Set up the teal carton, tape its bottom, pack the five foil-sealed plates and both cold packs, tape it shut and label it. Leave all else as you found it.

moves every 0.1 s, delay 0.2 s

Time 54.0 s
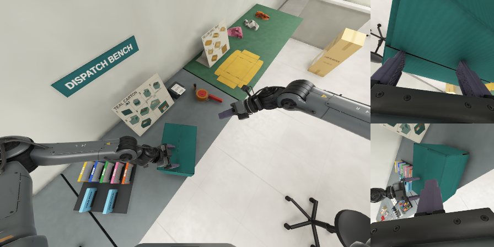C565 R543635323431573505571565527000e626556256 L486676284552584514474500597094e382584266 E500564

R500513499e500513500 Le499508500
R500514500e500514500 Le499509501
R500516500e500516500 Le499509501
R500516499e500517500 Le499510500
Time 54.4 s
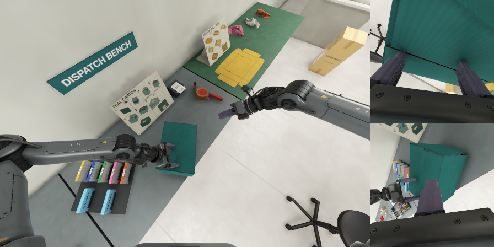C565 R542634323431573505571565527000e626556256 L486669284552584514474500597094e381580265 E500564

R501517500e500517500 Le499510500
R501518500e500518500 Le499510501
R500519499e500519500 Le499510501
R500519499e500519500 Le499511500
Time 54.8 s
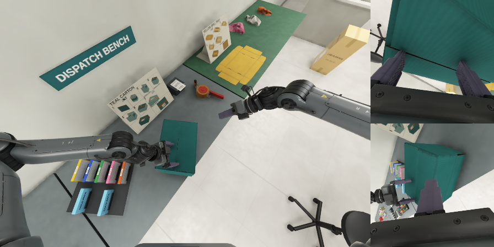C565 R543635323431573505571565527000e626557256 L486663284552584514474500597094e380577265 E500564

R500520500e500519500 L499505500e499510500
R500521500e500520500 Le500510501
R500521499e500522500 Le500511500
R500521499e500520500 Le500510500
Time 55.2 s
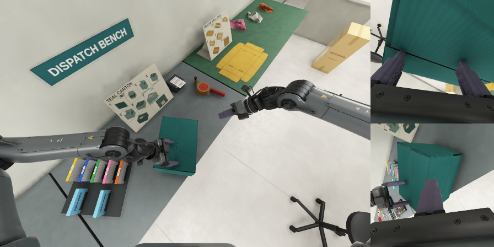C565 R542635323431573505571565527000e626556256 L486653284552584514474500597094e379570265 E500564

R501523500e500520501 Le500511501
R500522500e500520501 Le500510500
R500520500e500519500 Le500509500
R500521500e500520500 Le500510500
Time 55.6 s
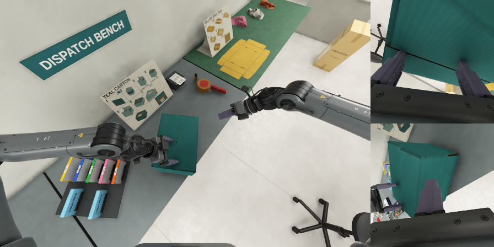C565 R542636323431573505571565527000e626557256 L486645284552584514474500597094e378566264 E500564

R501520499e500520500 Le500511499
R501518499e500518500 Le501510499
R500519500e500518500 Le500509500
R500517500e500518500 Le500509499
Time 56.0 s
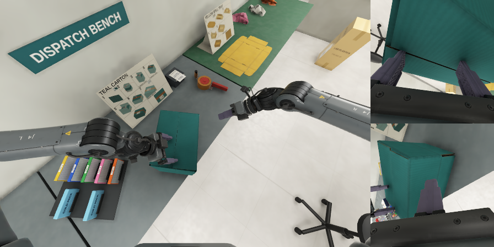C565 R543636323431573505571565527000e626558256 L486637284552584514474500597094e378562264 E500564

R500518499e500518500 Le500510499
R500518499e500518500 Le501510499
R500518500e500518500 Le501509499
R500518500e500519500 Le501510499
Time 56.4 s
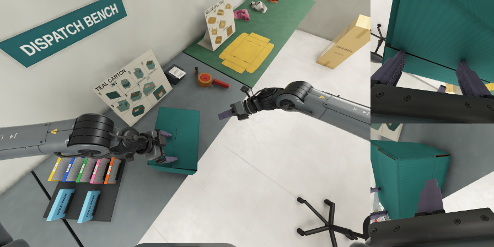C565 R542636323431573505571565527000e626557256 L486628284552584514474500597094e377557263 E500564

R500519499e500518500 Le501510499
R500518499e500517500 Le501510499
R501516500e500516500 L499506500e501510498
R501518500e500518500 Le501510498
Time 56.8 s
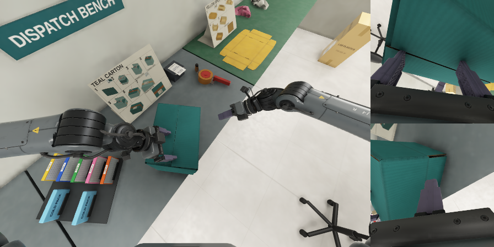C565 R542637323431573505571565527000e626557256 L486620284552584514474500597094e377552262 E500564

R500519500e500519500 Le501510498
R500519499e500519500 Le501511498
R500518500e500519500 Le502511498
R500519499e500519500 Le501511498
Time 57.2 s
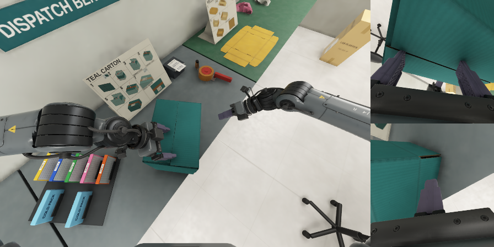C565 R542636323431573505571565527000e626558256 L486613284552584514474500597094e377549260 E500564

R500518499e500518500 Le502511499
R501517500e500517500 Le502511499
R501517500e500517500 Le502511499
R500515499e500516500 Le502510498
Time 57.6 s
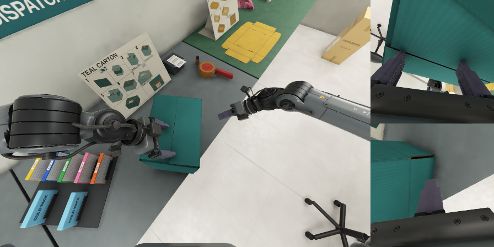C565 R543636323431573505571565527000e626557256 L485604284552584514474500597094e377544258 E500564

R500514499e500516499 Le502510498
R500513500e500516499 Le502511498
R500512500e500514500 Le502510499
R500511499e500511500 Le502507500
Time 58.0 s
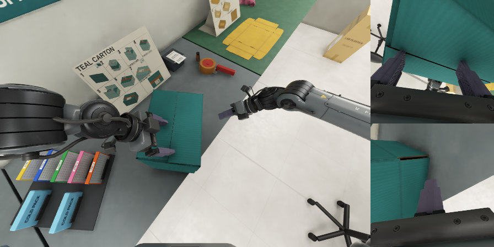C565 R542634323431573505571565527000e626556255 L485596284552584514474500597094e377540257 E500564

R500510499e500509500 Le502506500
R501509500e500508500 L500507500e502506500
R501508500e500507500 Le502506501
R500506500e500506500 Le501505501
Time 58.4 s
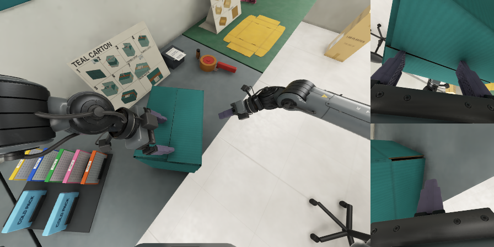C565 R543635323431573505571565527000e626557255 L486592284552584514474500597094e377539256 E500564

R500505499e500505500
R500504499e500504500
R501503500
hold
